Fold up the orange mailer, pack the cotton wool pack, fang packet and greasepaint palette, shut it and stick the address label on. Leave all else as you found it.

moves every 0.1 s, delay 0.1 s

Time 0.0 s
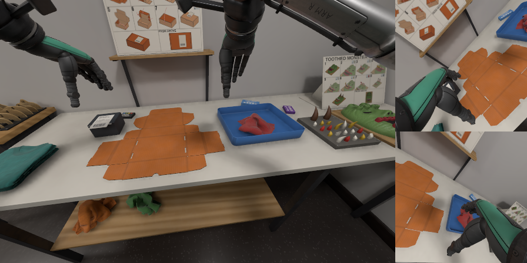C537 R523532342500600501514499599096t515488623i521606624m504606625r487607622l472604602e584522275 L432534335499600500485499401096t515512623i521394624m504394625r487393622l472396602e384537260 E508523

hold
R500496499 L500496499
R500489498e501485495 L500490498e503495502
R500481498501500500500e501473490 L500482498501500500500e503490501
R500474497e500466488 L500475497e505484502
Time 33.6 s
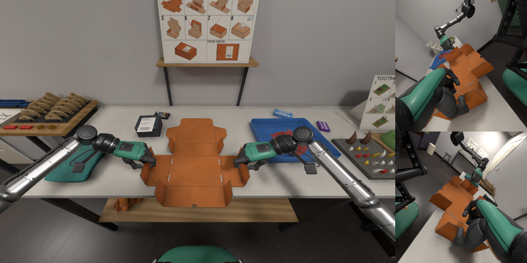C543 R552616315473596501404473500018t516525604i517573607m507544574r490540566l479539560e611586239 L452617316527596500404527501017t517474604i517428608m506457574r490459566l479461559e389576241 E500538

R542506501500500511500t500497502 L458507501500500489500t500504503i500501500e496496492
R542509502500500511500 L458509502500500489500
R527507501500500507500 L473507502500500493500t500501500
R510503500
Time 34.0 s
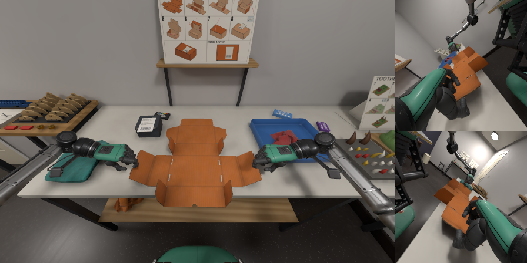C543 R567619316459591501409459500020t516522606i517571607m507544574r490540566l479539560e612586236 L437620316540591500409540501020t517478607i517429608m506457574r490459566l479461559e388576239 E500538

L499500500
hold
R499501500t500503500i500497500 L500501499499500500500t500497500i500503500
R497511499t501505500i501495500 L503510498t501495500i501505500
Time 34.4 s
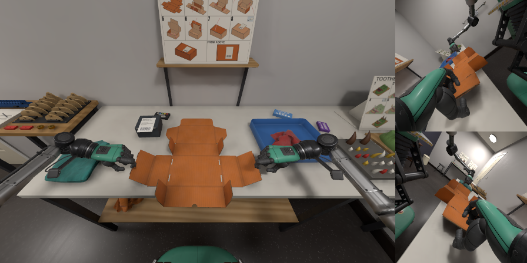C543 R567619316460591501409460500019t516523606i517571607m507544574r490540566l479539560e612586237 L436620316541591500409541501019t517477606i517429608m506457574r490459566l479461559e389576239 E500538

R494520498499500500500 L507519497
R490519498i501495500 L510519498i500505500
R488513499t500502500 L512514500
R489509500 L510509500t500499500
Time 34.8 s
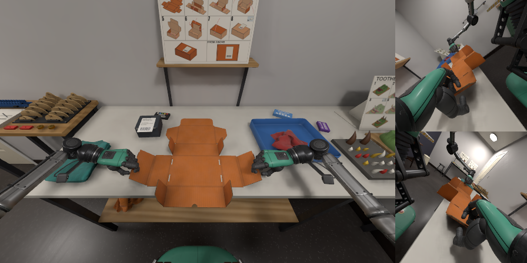C543 R564626315459591500409459501011t517528606i518564607m507544574r490540566l479539560e610588236 L440627316541591499409541501011t518472606i517435608m506457574r490459566l479461559e391579239 E500538

R493506500t500502500 L507505499t500498500i500501500
Rt500501499i500497499 L504502499t499501500i500501500
R499500500t500501500i499500500 Lt500497498i501505498m500500499r500500498l500500499
Rt500502499i500498499 L500500500t500500499i500501500m500500501r499500500l500501500
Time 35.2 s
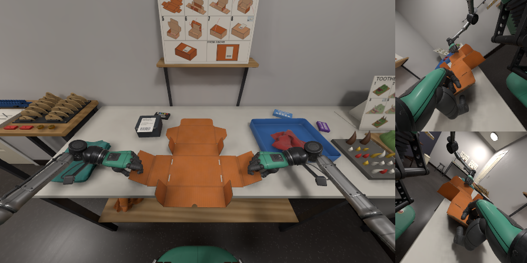C543 R562628315460591500409460501009t517529606i518562607m507544574r490540566l479539560e609589237 L442629315541591499409541501009t517471606i518437607m506457574r490459566l479461559e392580239 E500538

Rt500502501i500498501 Lt501496499i501504499m500500499r500500499l500500499
Rt500504501i500496501 Lt500499501i500501501m500500501r500500501l500500501
Rt500504501i500496501 Lt500497501i500504501
Rt500504500i500495500 Lt500497501i500504501
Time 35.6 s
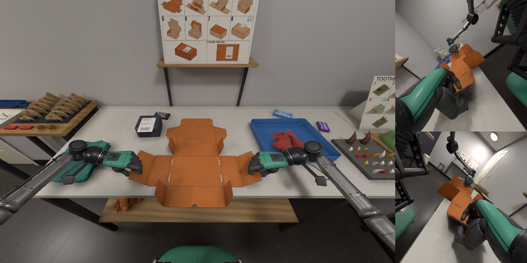C543 R562628315460591500409460501003t517533607i518559608m507544574r490540566l479539560e609589237 L442629315541591499409541501005t518468606i518440608m507457574r490460566l479461559e392580239 E500538

Ri501495500 Lt500496500i501505500
Rt501502500i501495500 Lt500496500i501505500
Rt500502500i500495500 Lt500497500i501505500
Rt500500498i500498498 Lt500501500i500501500
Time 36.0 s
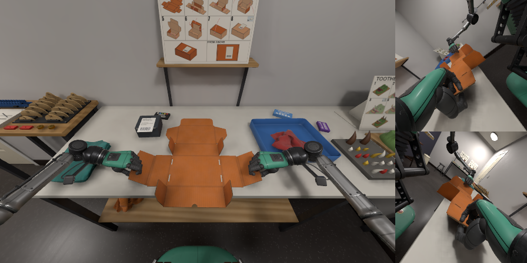C543 R562628315460591500409460501000t518535607i519555609m507544574r490540566l479539560e609589237 L442629315541591499409541501000t518465607i519445609m507457574r490460566l479461560e392580239 E500538

Rt500505496i501495496m500500498r500500498l500500498 Lt500497497i500504497m500500499r500500499l500500499
Rt501510493i502491493m500500497r500500497 L500500500t501492495i501508494m500500497r500500497l500500497
Rt501511494i502490494m500500497l500500497 Lt501489494i502510493l501500497
Rt501511494i502489494m500500497r500500497 Lm500500497r500500497
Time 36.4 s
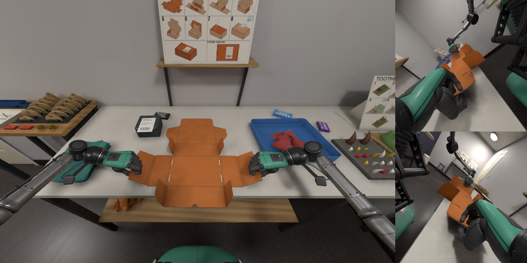C543 R562628315459591500409459501000t517536606i519554607m507544571r491540563l479540557e609589236 L442629315541591499409541501000t518465606i519446607m507457572r490460564l479461557e392580239 E500538

Rm500500497r500500497l501500498 Lt501489494i502511494m500500497r500500497l501499498
Rm500500497l501501498 Lm500500497l500500498
Rm500500497r500500497l500501498 Lm500500497r500500497l500500498
R499499499500500497500 L501499500500500502500m500500497r500500497l500500498
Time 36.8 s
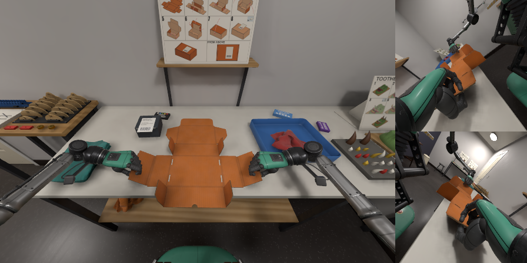C543 R561628315459591500409459501000t518536606i520554608m507544567r491540560l479540555e609589236 L442629316541591499409541501000t518464606i520446608m507457568r490460561l479460555e392580239 E500538

R490492499500500488500t501511494m500500497r499500497l500500498 L510492500500500512500
R480485499500500478500 L520485499500500522500m500500497r500499497l500499498
R475484499500500473500m500500497r500501498l500501498 L526483499500500528500
R474484500500500472500 L527484499500500528500m500500497l500499498
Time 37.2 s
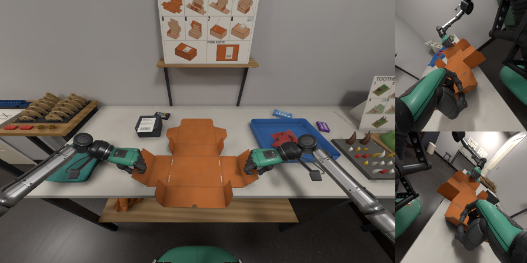C543 R556623315486599500401486501000t518536606i521550606m507545565r490540558l479541553e612585240 L448624315514599499401514501000t518465606i521450606m507455566r491459557l479459552e389575242 E500538

R474485500500499473500t501511494i500494496m500500498l500501498 L527485500500500526500i500506496m500500497r499499499
R475485500500500476500t501512493r499501499 L526485500500500524500i500505497m500500497l500499499
R477483500500500480500 L524483500500500520500t501487493r499499499
R478481500500500485500r499502499 L522481499500500516500r500498499
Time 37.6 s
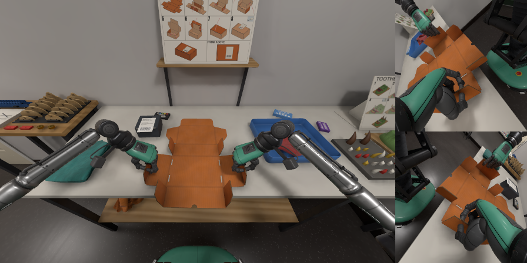C543 R547617315522597500403522501000t518536606i521550606m507545562r490542556l478542551e607583253 L458618315479598500402479501000t518465606i524450607m506455563r490458556l478458551e394575254 E500538

R479481500500500491500 L521481499500500510500
R479482500500500496500 L521482499500500504500t501487492
R479485500t502512493 L521485499i497506495
R479487500499500500500 L521487499499500500500
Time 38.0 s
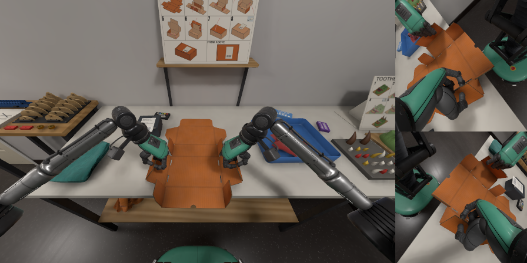C543 R538609315531595500405531501000t518536606i521550607m507545562r490543556l478542551e601583262 L466610315469595500405469500000t518465606i523450607m506455562r490457556l478458551e400576262 E500538

R480489500 L521489500
R480491501 L521491500
R480494501 L520493499i501506496
R481495500t501509495i500495497 L518495500500501500500t502490495i501505497
